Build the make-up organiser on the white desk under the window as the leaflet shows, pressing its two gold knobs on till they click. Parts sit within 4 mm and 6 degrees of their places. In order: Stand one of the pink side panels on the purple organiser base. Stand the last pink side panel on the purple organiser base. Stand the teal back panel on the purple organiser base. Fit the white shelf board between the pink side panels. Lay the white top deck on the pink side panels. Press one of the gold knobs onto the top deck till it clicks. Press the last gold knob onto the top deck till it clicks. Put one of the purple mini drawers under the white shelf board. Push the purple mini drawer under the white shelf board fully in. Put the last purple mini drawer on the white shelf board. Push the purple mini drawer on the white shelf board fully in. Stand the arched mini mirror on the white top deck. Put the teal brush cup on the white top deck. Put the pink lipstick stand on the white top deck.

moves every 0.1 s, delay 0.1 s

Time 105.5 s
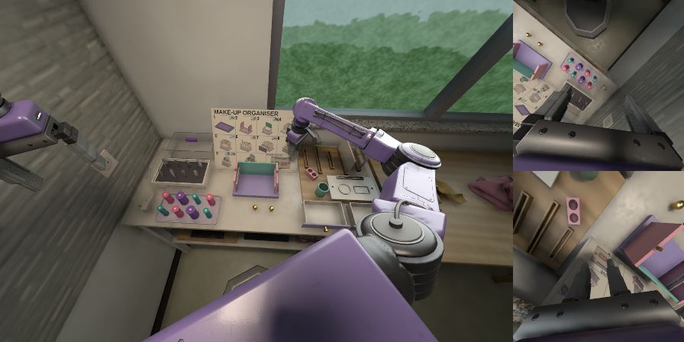C555 R546647380499600501428500431031e599590316 L411570297500600500409500457094e386528218 E474554

R576500519501539500500e520487483
R574501518501538500500e515488487
R570502517501536500500e511490490
R561502514501531500500e507495493
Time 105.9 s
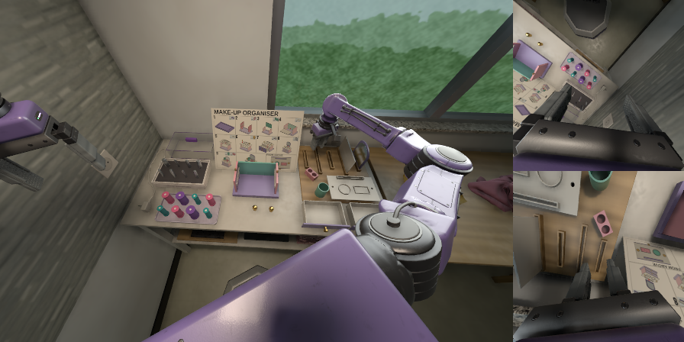C555 R574647387500600503403500474031e607585309 L411570297500600500409500458094e385528218 E474554

R549500512501525500500
R534501508500517500500
R522500506500511500500
hold
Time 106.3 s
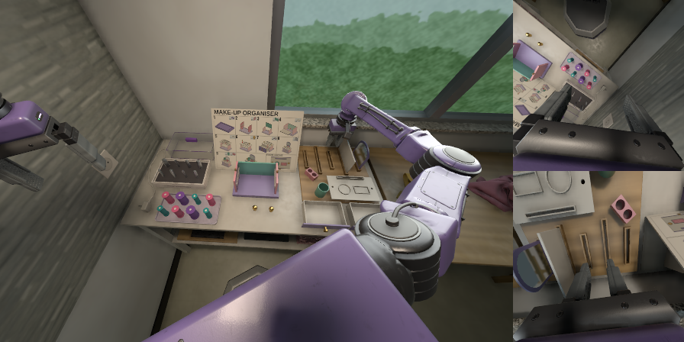C555 R591648390500600503400500504031e609583307 L411571297500600500409500458094e385528218 E474554

R503500501501502500500
hold
hold
hold
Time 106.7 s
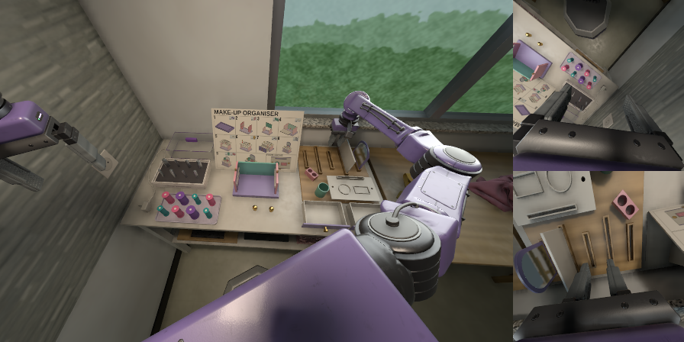C555 R592648391500600504400500507031e609583307 L411571297500600500409500457094e386528218 E474554

hold
B501500500
B509500500
B521500500
B529500500
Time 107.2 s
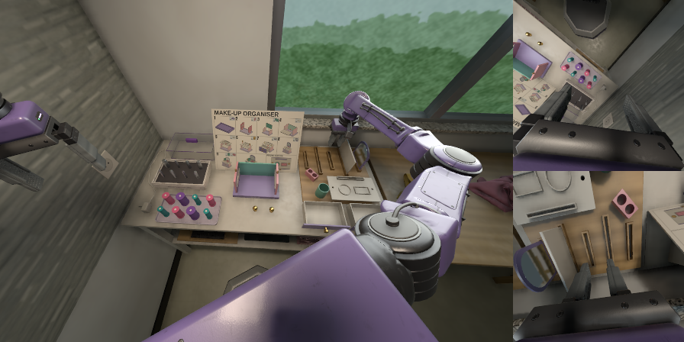C555 R592648392500600504400500507031e609583308 L411570298500600501409500457094e385528219 E474554

B525500500
hold
hold
hold
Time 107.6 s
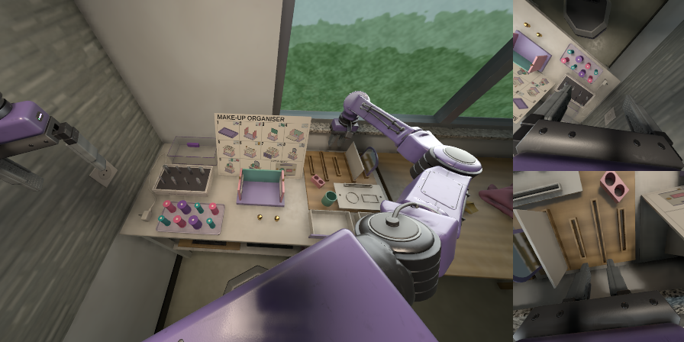C555 R593649389501600503400500507031e610583304 L411571297501600499409500458094e387528215 E474554

hold
hold
R498503504499500499500
R499502503
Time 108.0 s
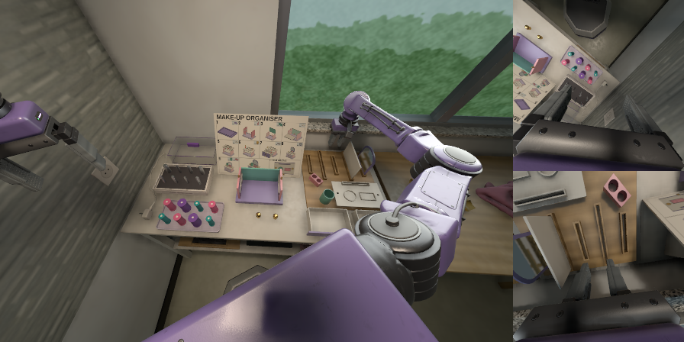C555 R592648391500600504400500507031e609583308 L411570297500600500409500457094e385528219 E474554

hold
hold
hold
hold
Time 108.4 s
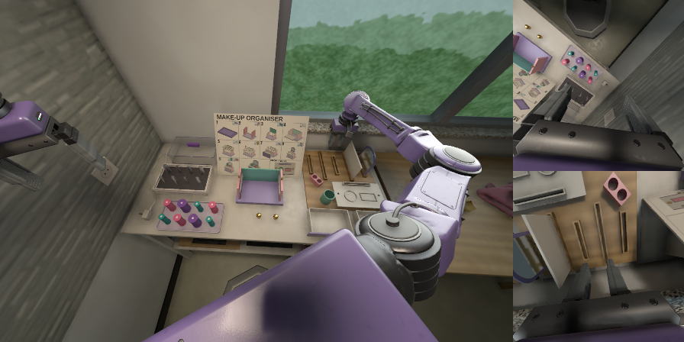C555 R592648391501600504400500507031e608583308 L411570297500600500409500458094e385528219 E474554

R505499503
R514497504
R529493507
R541490510
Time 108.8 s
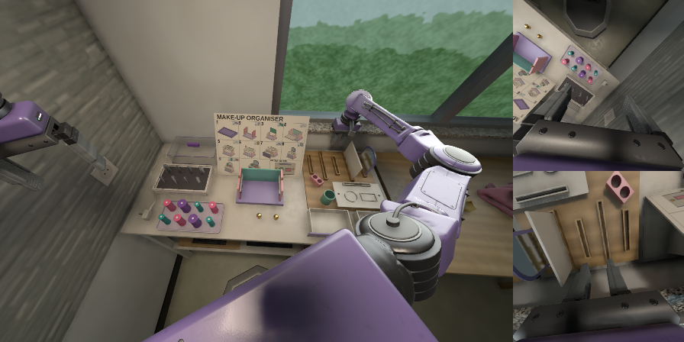C555 R596647392501600503400501507031e609583307 L411571297500600500409500458094e386528218 E474554

R551488514
R553489515
R547495513500500500500
R535503509
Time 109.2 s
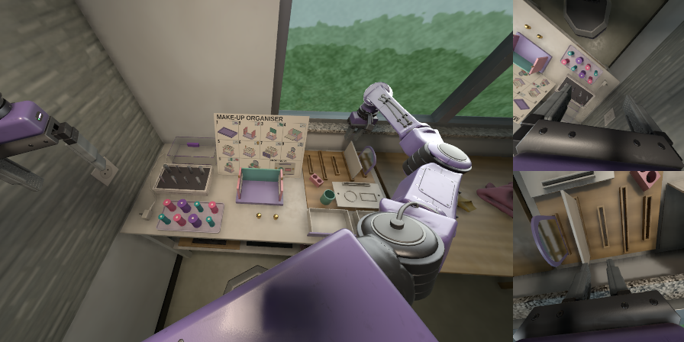C555 R614643396500600503400500507031e606583310 L411571297500600500409500457094e385528218 E474554

R520511505
R509513502
R503510501
R501506501
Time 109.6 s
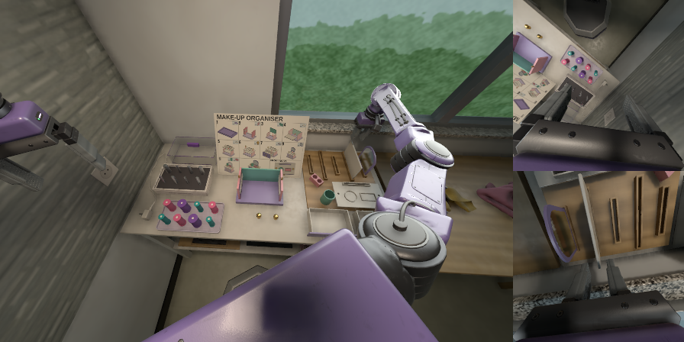C555 R621647398500600503400500507031e601585315 L411571297500600500409500458094e386528218 E474554

hold
hold
hold
R500504500
R500509500
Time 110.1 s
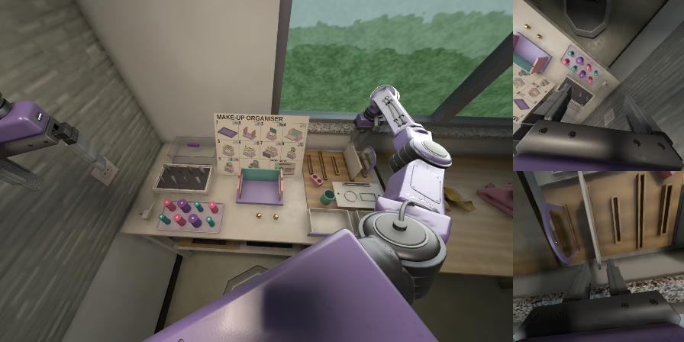C555 R621648398500600503400500507031e601586315 L411571297500600500409500457094e386528218 E474554

R500517499
R500523499
R500526500
R500524500
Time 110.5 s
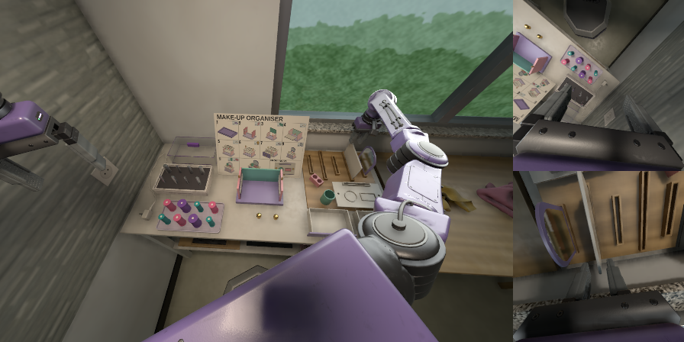C555 R621653398500600503400500507031e600587316 L411571297500600500409500458094e386528218 E474554

R500519500
R500513500
R501507500
hold
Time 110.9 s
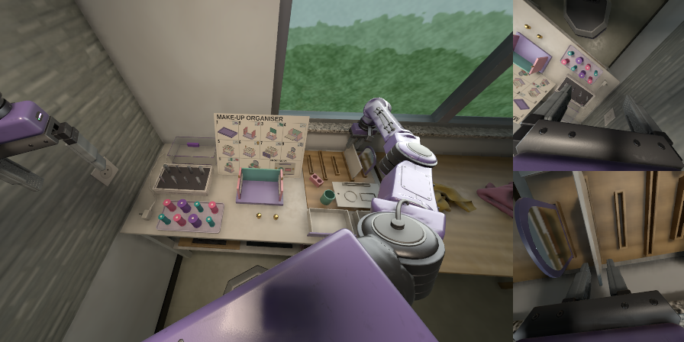C555 R621661398500600503400500507031e597590317 L411571297500600500409500458094e386528218 E474554

hold
R499500500500500500469
hold
hold
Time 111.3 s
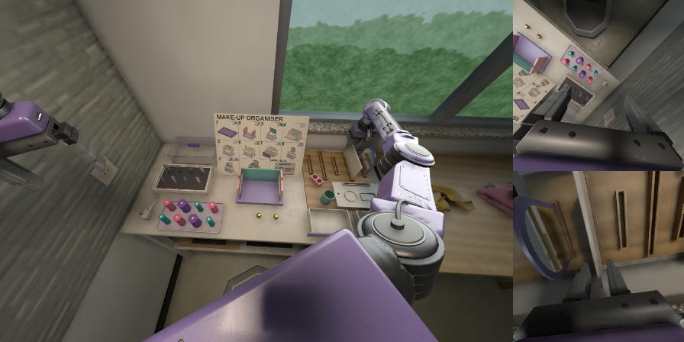C555 R621662398500600503400500507019e597590318 L411571297500600500409500457094e386528218 E474554

hold
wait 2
R500494500
R500488499
R499477499
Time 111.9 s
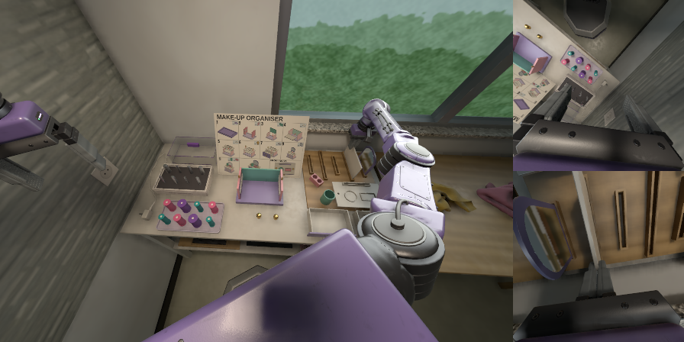C555 R621661398500600503400500507005e598589317 L411571297500600500409500457094e385528218 E474554

R496469497
R487467491501500500500
R476471484502500500500
R465477476503500500500
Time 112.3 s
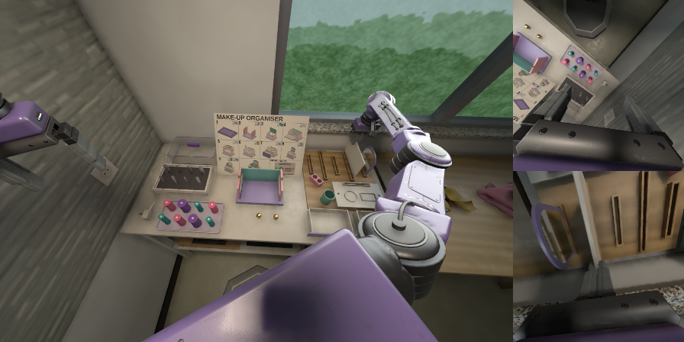C555 R620652397501600504400500507005e603586313 L411571297500600500409500457094e386528218 E474554

R457480470503500501500
R453481467503500501500
R451482466503500501500
R451482467504500501500
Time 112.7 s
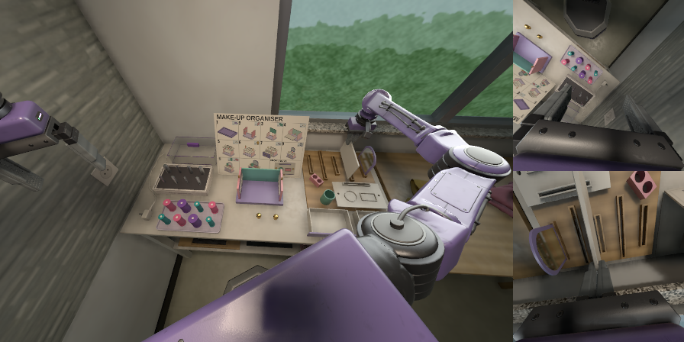C555 R605644388501600509400501507005e614577301 L411571297500600500409500457094e385528218 E474554

R451482468504500501500e510481478
R451481468503500501500e507482483
R451481468503499500500
R451481468503499500500
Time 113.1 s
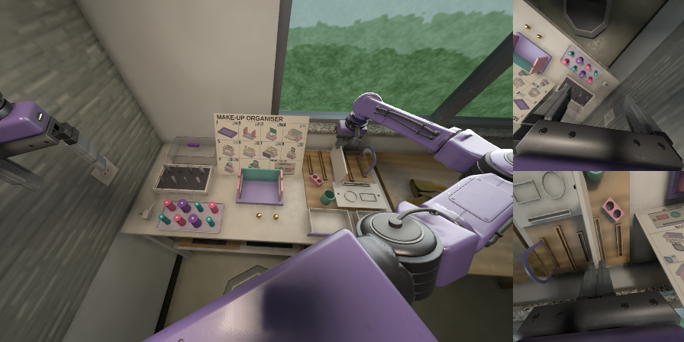C555 R588637376501599514400500507005e619570292 L411571297500600500409500457094e385528218 E474554

R452481469504500500500
R457483472503500501500
R463486476503500501500
R473489483
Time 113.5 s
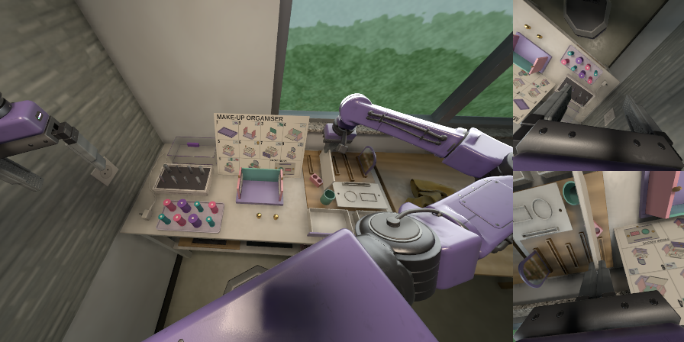C555 R570630365501598519400500507005e620567288 L411570297500600500409500457094e386528218 E474554

R482493488501500500500
R491496494
R496499498
hold
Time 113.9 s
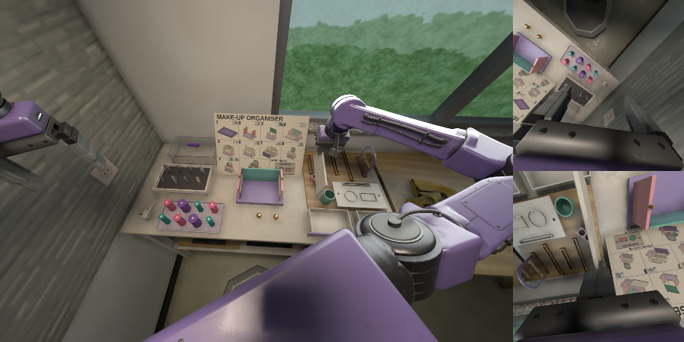C555 R563627360501598521400500507005e620567288 L411570297500600500409500458094e386528218 E474554

hold
hold
B499500500
B492500500
B479500500
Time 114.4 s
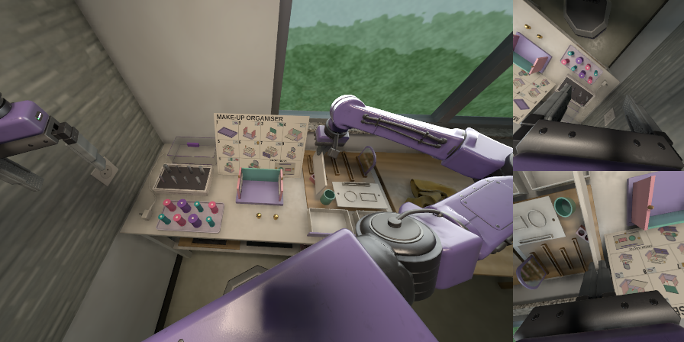C555 R562627360501598521400500507005e620567288 L411570297500600500409500458094e386528218 E474554

B464500500
B451500501
B443500501
B439500501
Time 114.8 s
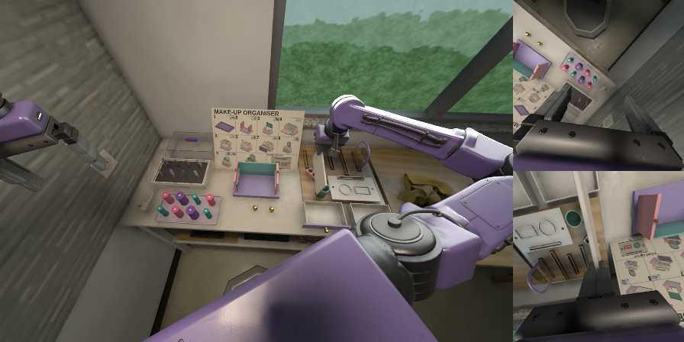C555 R563628360501598520400500507005e621567285 L411571297500600500409500458094e387528215 E474554

B441500500
B448500500
B459500500
B472500501
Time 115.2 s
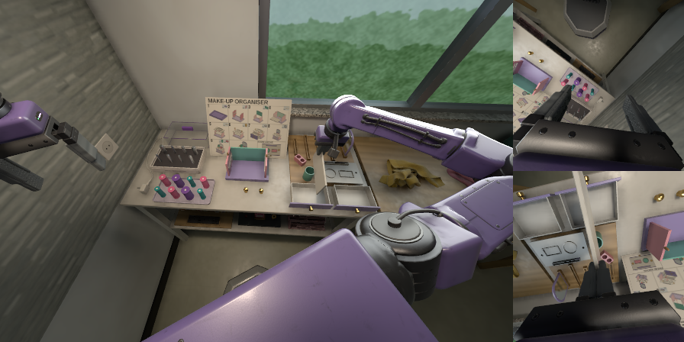C555 R562627360501598521400500507005e619567289 L411570297500600500409500457094e385528219 E474554

B487500500
R498501503
hold
hold
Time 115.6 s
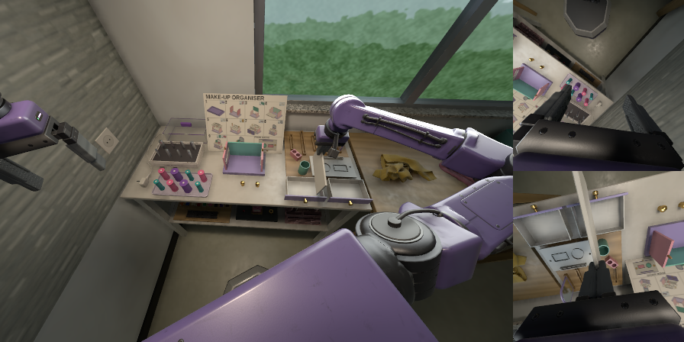C555 R562627360501598521400500507005e619567289 L411570297500600501409500457094e385528219 E474554

hold
hold
hold
hold
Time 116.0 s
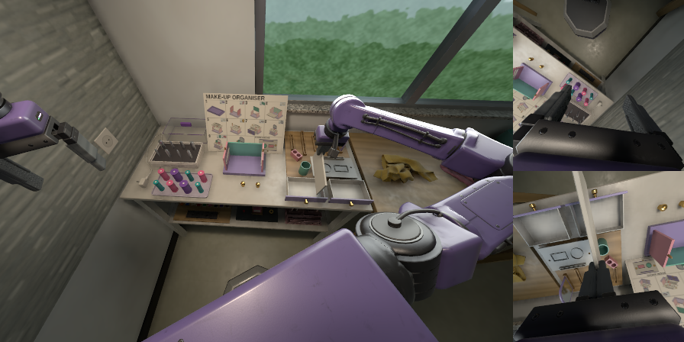C555 R562627360501598521400500507005e620567289 L411570297500600500409500458094e385528219 E474554

hold
R496500500501499498500
R491501498503497496500
R482503497506494492500
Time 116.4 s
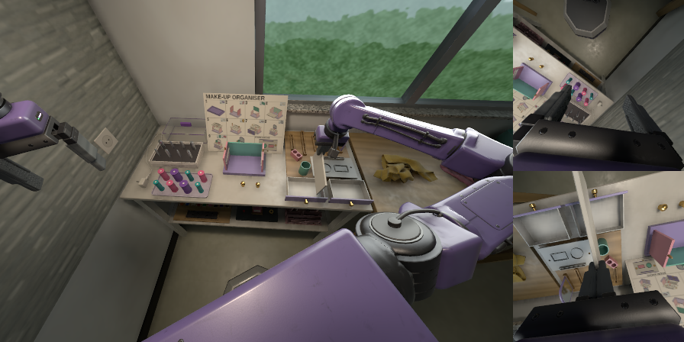C555 R562627360502598521400501506005e620567289 L411570297500600500409500458094e386528218 E474554

R472505496508491488500
R462508496511487483500
R453509496514484479500
R448509495517482477500
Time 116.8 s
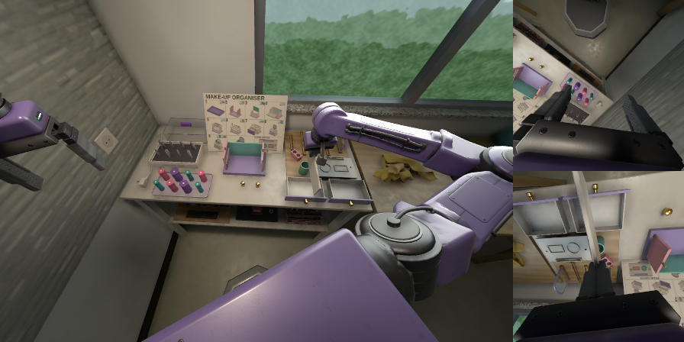C555 R553629359513594531401514497005e616573297 L411570297500600500409500457094e385528218 E474554

R445508495518482476500
R444507494518482476500
R442506494517481476500e437535542
R441506494517481476500e433518539
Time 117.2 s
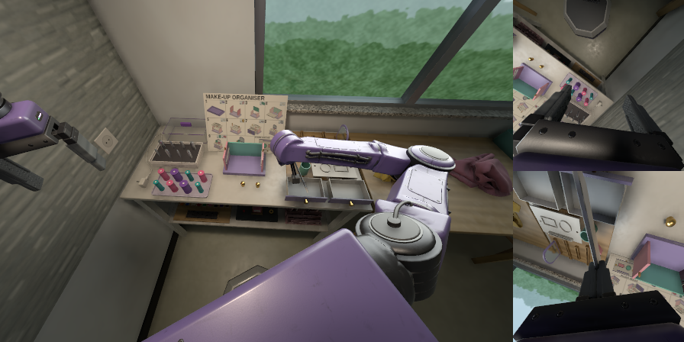C555 R534633358530579554413545482005e600590314 L411570297500600500409500458094e386528218 E474554

R440506494517481476500e427499538
R440506493517481476500e420473538
R441506493517481476500e410456532
R443505493517481476500e404449520
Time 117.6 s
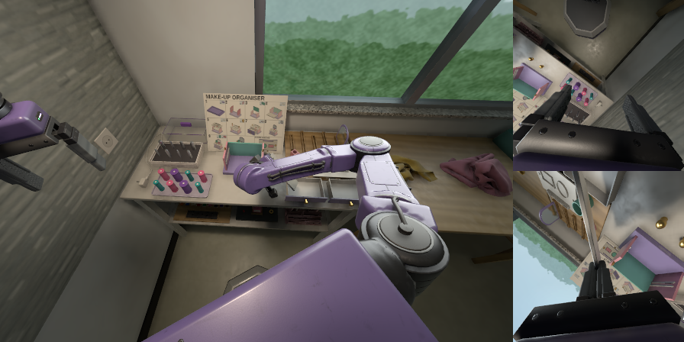C555 R512635356535555576436573476005e574592329 L411570297500600500409500457094e385528218 E474554

R443506492517481476500e402460504
R442509492516482476500e403473489
R443515492516483477500e411491478
R448525494514484479500e428508474
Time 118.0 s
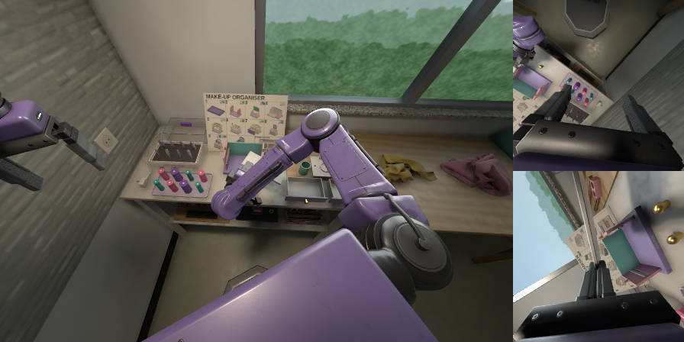C555 R491638354528526593468593484005e539576333 L411570297500600500409500457094e386528218 E474554

R455536495511486482500e442525471
R464544497508489486500e462537475
R472548499506491490500
R481548500503494493500
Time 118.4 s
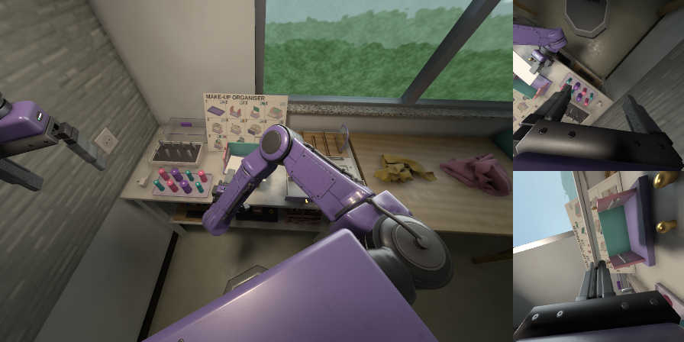C555 R474649353515504599493600497005e515583323 L411571297500600500409500457094e386528218 E474554

R489543501502496495500
R495534501
R499523500499498499500
R501514500
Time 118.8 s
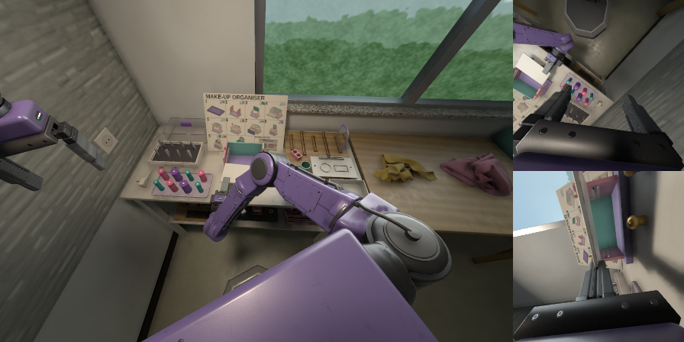C555 R468663354510499600500600501005e509596316 L411570297500600500409500457094e386528218 E474554

hold
R501504500
hold
hold
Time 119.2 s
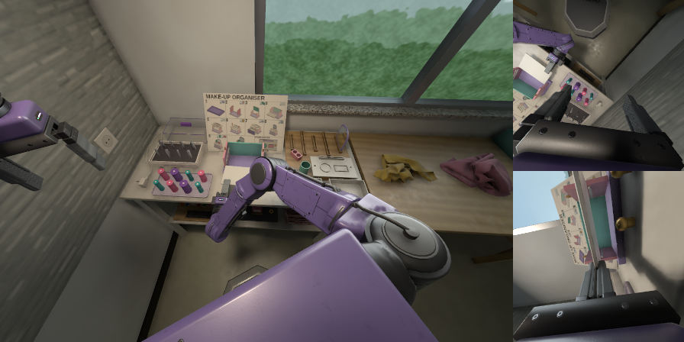C555 R468667354508500600500600500005e509598315 L411570297500600500409500458094e386528218 E474554

hold
hold
R501500501
R501500503501501499500
R501500505e504503501
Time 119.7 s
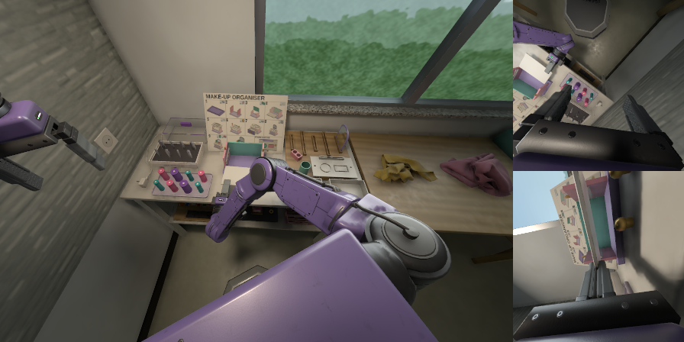C555 R468667354508500600500600500005e509599315 L411570297500600500409500457094e386528218 E474554

R501500505
R501500505
R501500504
R500500504
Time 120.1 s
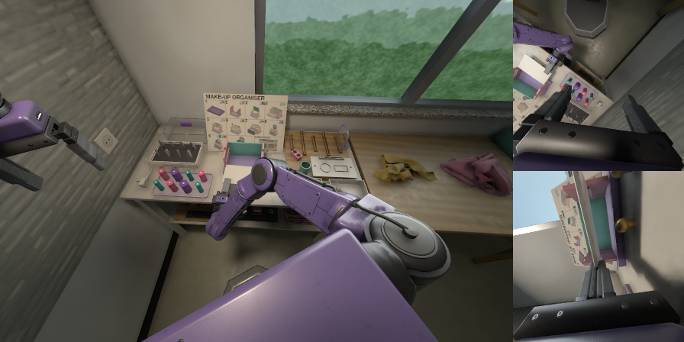C555 R468668356509499600501600500005e510600315 L411570297500600500409500458094e386528218 E474554

R498499503
R497499503
R498499504
R500500505
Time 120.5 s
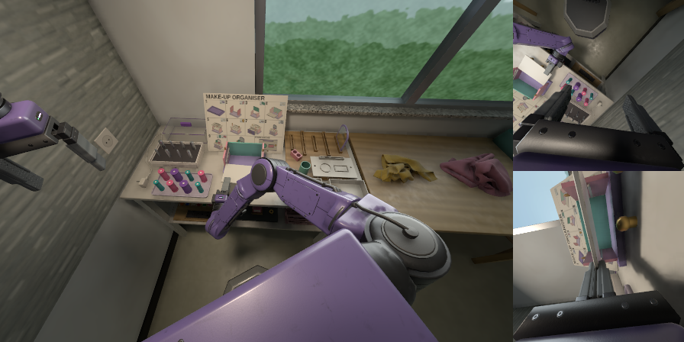C555 R468667357509500600501600500005e510599315 L411570297500600500409500457094e386528218 E474554

R502500505500499500500
R502500504500498500500
R503500504500498500500
R503500503500497500500
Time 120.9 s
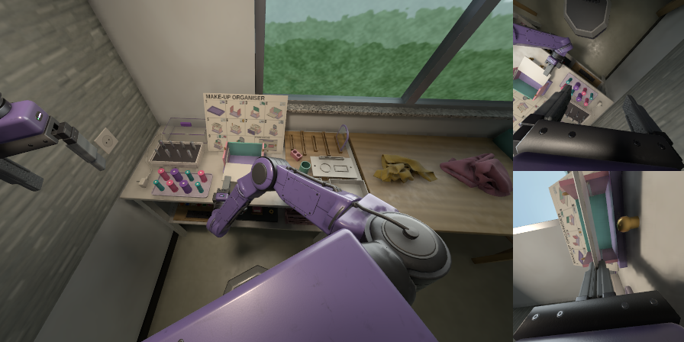C555 R468668359508500600501600500005e510599316 L411570297500600500409500458094e386528218 E474554

R503500503
R502500502499498500500
R502500503
hold
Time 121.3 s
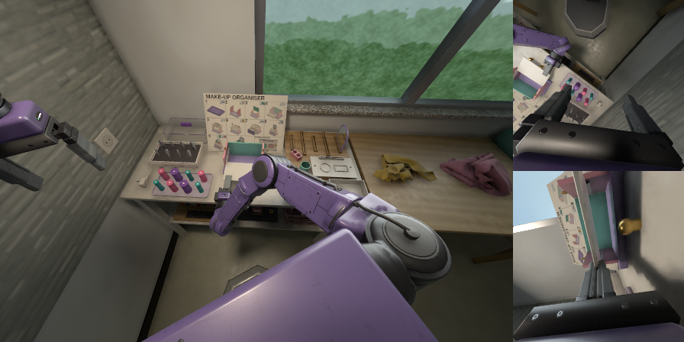C555 R469667360505500600500600500005e511598317 L411570297500600500409500458094e386528218 E474554

hold
R500500501
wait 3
R501500505
R501500510
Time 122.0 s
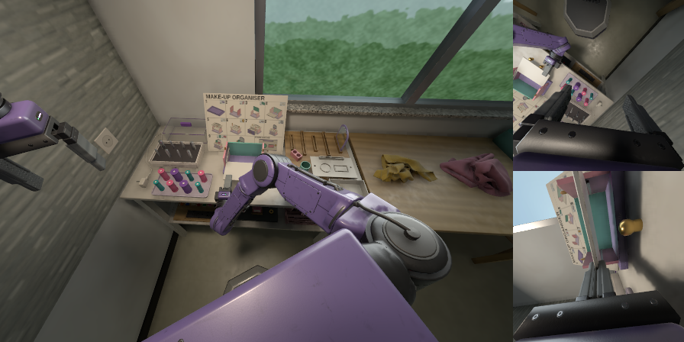C555 R469667361505500600500600500005e511597317 L411570297500600500409500457094e386528218 E474554

R501500517
R501500522500499500500
R502500525
R502500527
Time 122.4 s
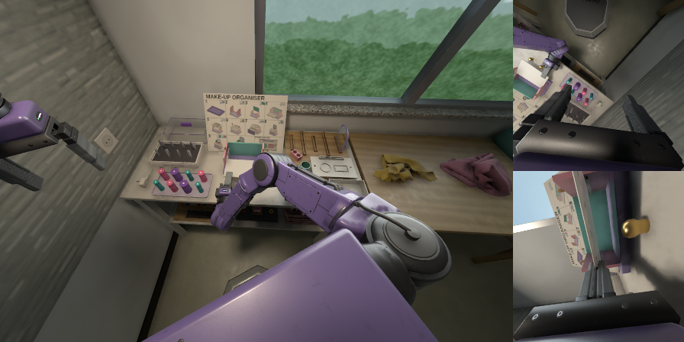C555 R470667366505500600500600500005e511596318 L411570297500600500409500458094e386528218 E474554

R502500527e505500503
R502500527
R502500523
R501500518
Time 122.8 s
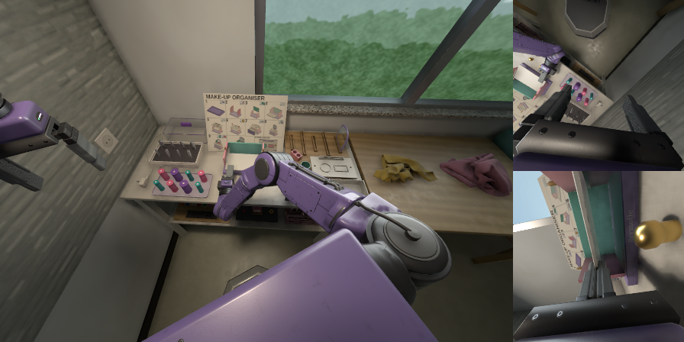C555 R470668376504500600500600500005e512596319 L411571297500600500409500457094e386528218 E474554

R501500513
R501500510
R501500506
hold
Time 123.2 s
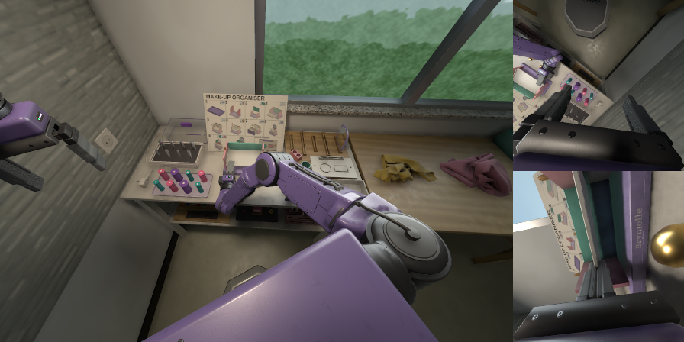C555 R471668382504500600500600500005e513597319 L411571297500600500409500458094e386528218 E474554

hold
hold
R500500500500500500517
hold
hold
